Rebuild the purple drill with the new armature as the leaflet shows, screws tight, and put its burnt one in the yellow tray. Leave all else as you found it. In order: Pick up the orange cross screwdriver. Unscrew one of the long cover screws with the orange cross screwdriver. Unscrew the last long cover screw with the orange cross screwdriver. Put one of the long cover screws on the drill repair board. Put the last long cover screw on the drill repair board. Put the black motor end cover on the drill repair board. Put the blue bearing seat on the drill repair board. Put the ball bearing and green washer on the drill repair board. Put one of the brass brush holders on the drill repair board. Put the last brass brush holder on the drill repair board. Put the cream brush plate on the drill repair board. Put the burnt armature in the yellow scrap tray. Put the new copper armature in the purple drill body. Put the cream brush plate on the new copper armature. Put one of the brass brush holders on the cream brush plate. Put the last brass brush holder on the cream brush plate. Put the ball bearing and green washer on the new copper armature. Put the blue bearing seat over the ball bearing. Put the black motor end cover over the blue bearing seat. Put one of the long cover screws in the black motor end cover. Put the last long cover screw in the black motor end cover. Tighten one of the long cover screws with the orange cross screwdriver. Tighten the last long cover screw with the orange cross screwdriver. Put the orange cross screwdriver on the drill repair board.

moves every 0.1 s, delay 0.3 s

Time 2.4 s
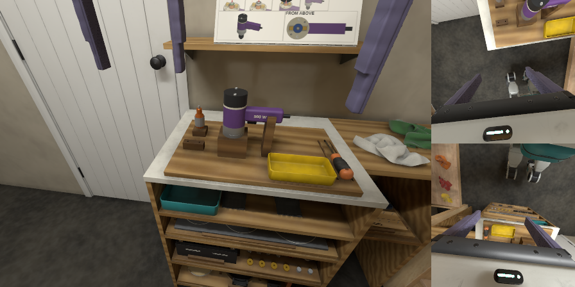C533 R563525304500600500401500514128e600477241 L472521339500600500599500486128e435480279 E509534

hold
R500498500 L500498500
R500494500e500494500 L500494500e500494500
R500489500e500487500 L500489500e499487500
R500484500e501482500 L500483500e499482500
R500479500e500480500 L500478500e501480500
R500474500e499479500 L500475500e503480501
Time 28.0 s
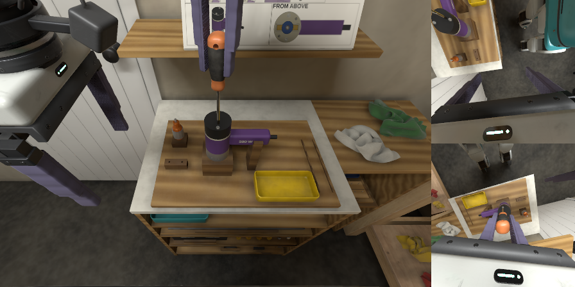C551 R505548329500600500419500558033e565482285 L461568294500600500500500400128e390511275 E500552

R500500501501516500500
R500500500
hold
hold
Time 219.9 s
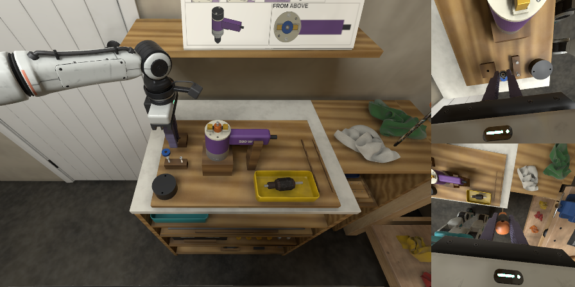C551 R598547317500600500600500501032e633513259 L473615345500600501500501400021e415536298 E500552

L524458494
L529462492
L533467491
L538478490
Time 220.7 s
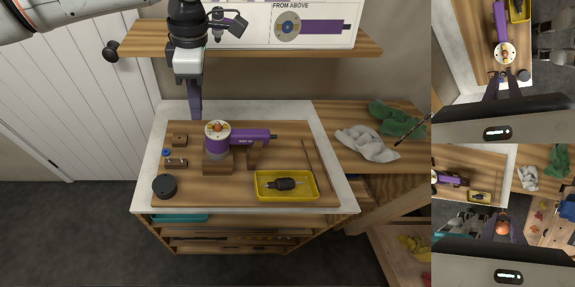C551 R598546316500600500600500501032e633512259 L497585339500600500500500400021e433521302 E500552

L505509498
L500506500
hold
hold
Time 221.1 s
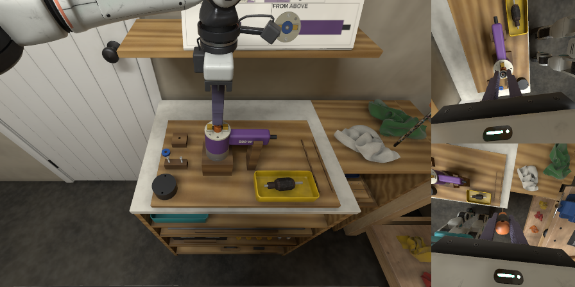C551 R598547316500600500600500501032e633513259 L505587337500600500500500400021e439522303 E500552

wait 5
L499501500
L499502500
L500503500
L500504500
L500505500
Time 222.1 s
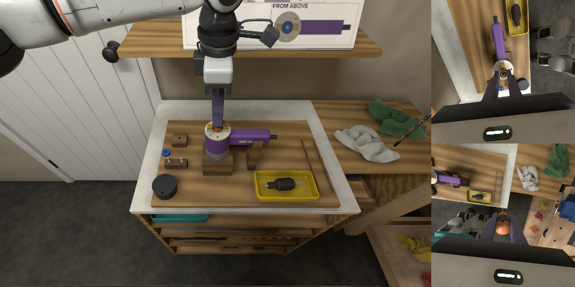C551 R598547316500600500600500501032e633513259 L505588337500600500500500400021e438522303 E500552

L500505500
L500505500
L500505500
L500505500
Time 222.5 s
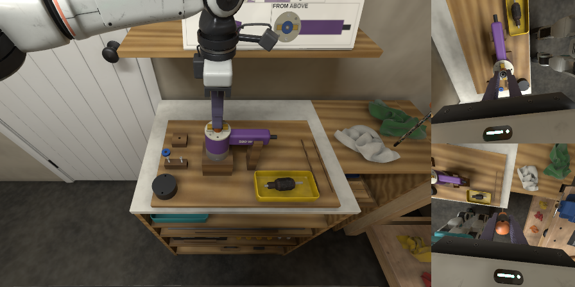C551 R598547316500600500600500501032e633513259 L505590337500600500500500400021e438523303 E500552

L500503500
hold
hold
L500500500
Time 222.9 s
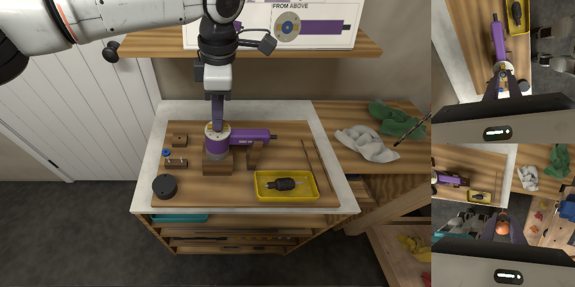C551 R598547316500600500600500501032e633513259 L505591337500600500500500400021e438524303 E500552

hold
hold
hold
L500500500500500500512
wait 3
L500498500
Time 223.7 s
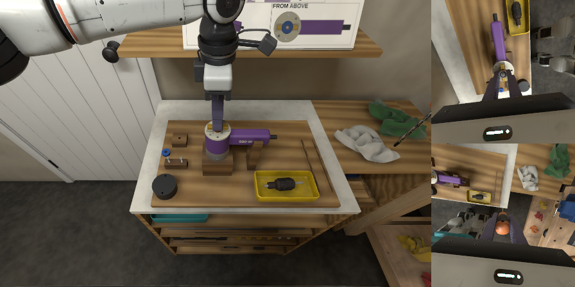C551 R598547316500600500600500501032e633513259 L505591337500600500500500400029e438524303 E500552

L500493500
L494489502500500500505
L481490504
L468494507
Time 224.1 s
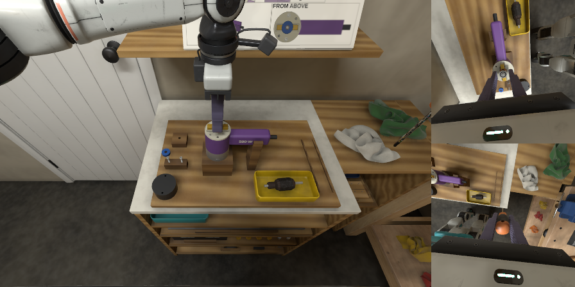C551 R598547316500600500600500501032e633513259 L505590337500600500500500400033e438523303 E500552

L458501510
L454510511e466503493
L456520511
L459527510
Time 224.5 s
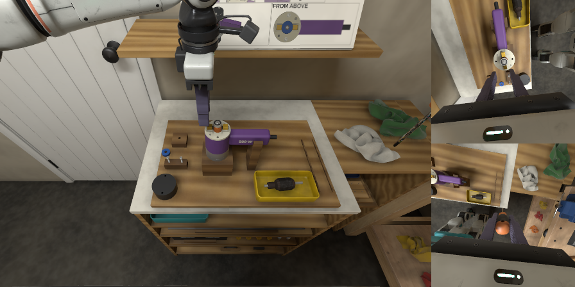C551 R598547316500600500600500501032e633513259 L492587340500600500500500400038e428523301 E500552

L461532509
L463535508
L469539507
L477543506e489518495
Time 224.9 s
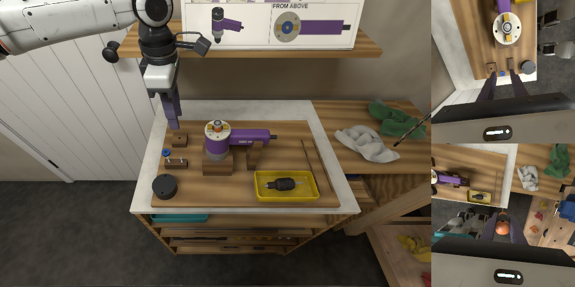C551 R598547316500600500600500501032e633513259 L473599344500600500500500400038e414529298 E500552

L487547504e495518497
L494546502
L498539500
L500529500
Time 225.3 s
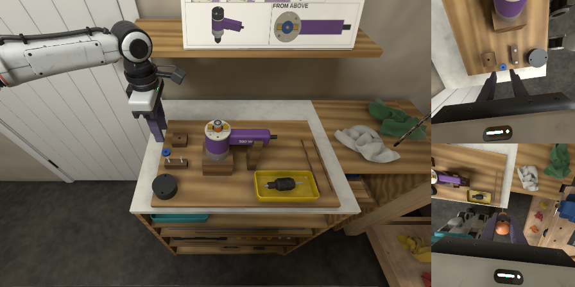C551 R598546316500600500600500501032e633512259 L463617346500600499501499400038e409537296 E500552

L500520500
L500511500
L500504500
hold
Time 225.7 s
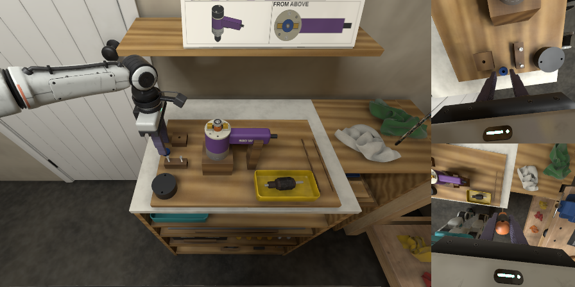C551 R598546316500600500600500501032e633512259 L462631346500600499501499400038e411543296 E500552

hold
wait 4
L500504500
L500508499
L501509499
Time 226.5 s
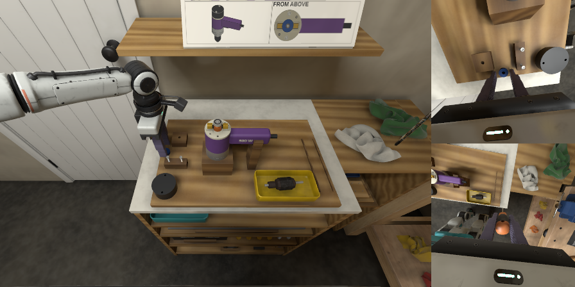C551 R598546316500600500600500501032e633512259 L462632346500600500500500400038e411544296 E500552

L501508500
hold
hold
L499500500500500500483
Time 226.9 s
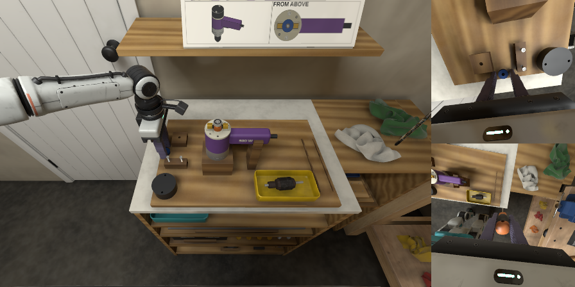C551 R598546316500600500600500501032e633512259 L462636346500600500500500400038e412546296 E500552

hold
hold
hold
hold
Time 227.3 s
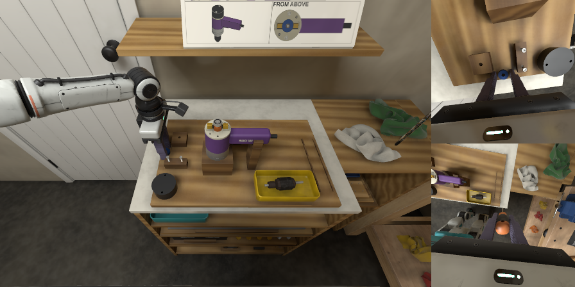C551 R598546316500600500600500501032e633512259 L462636346500600500500500400038e412546296 E500552

hold
hold
L500500500500500500490
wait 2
L501493500
L500484500
L500472500e495483499
L501462500e495478499
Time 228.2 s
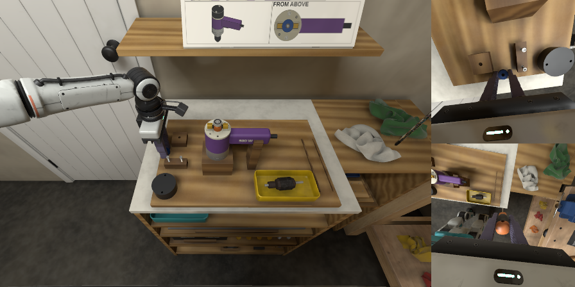C551 R598546316500600500600500501032e633512259 L462636346500600500500500400028e411546296 E500552

L502454500e497477500
L506451498e498478500
Re499500500 L515452496e504478502
L524456494e512480505
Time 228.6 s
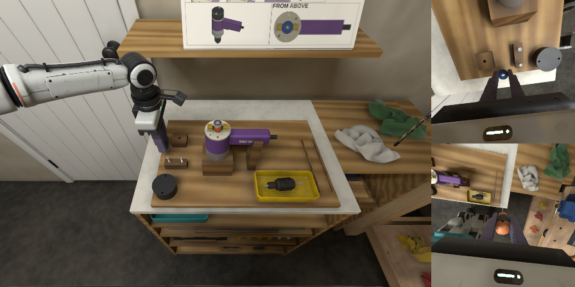C551 R598547316500600500600500501032e633513259 L463623346500600500500500400028e409538295 E500552

L531459493e517480506
L535463492
L538466491
L541470491
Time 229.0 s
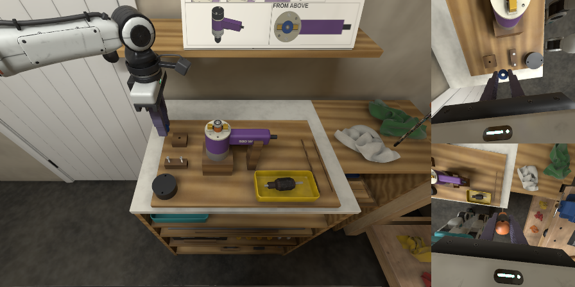C551 R598546316500600500600500501032e633512259 L471601344500600500501500400028e414528297 E500552

L544479490
L546488490e535490506
L542496491
L533501493
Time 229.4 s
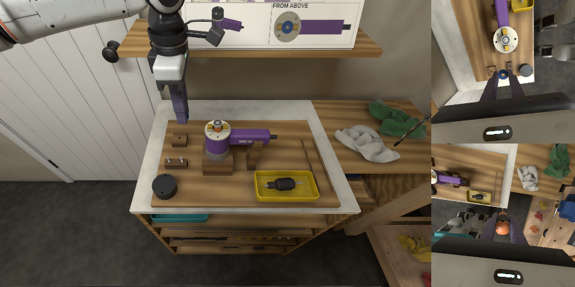C551 R598546316500600500600500501032e633512259 L488587341500600500500500400028e427522301 E500552

L518506496
L506509499
L501507500
hold
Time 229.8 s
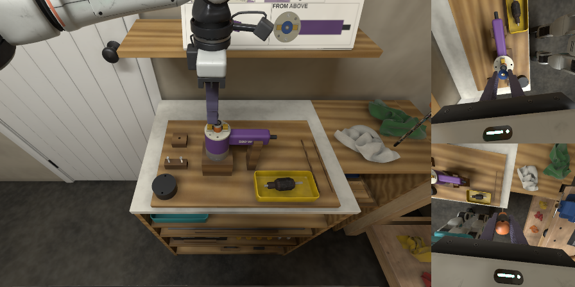C551 R598547316500600500600500501032e633512259 L505586337499600499500499400028e439522303 E500552

hold
hold
hold
hold
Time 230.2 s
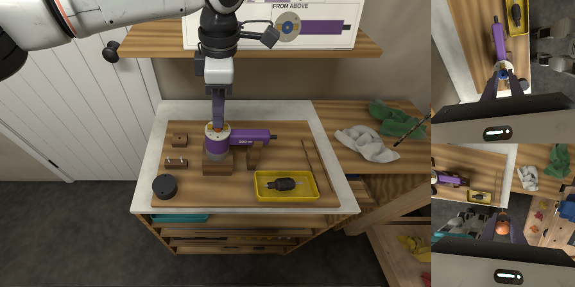C551 R598547316500600500600500501032e633512259 L506588337500600500500500400028e439523303 E500552

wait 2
L499500500
L499502500
L500504499
L500505499
L500505500
L500505500
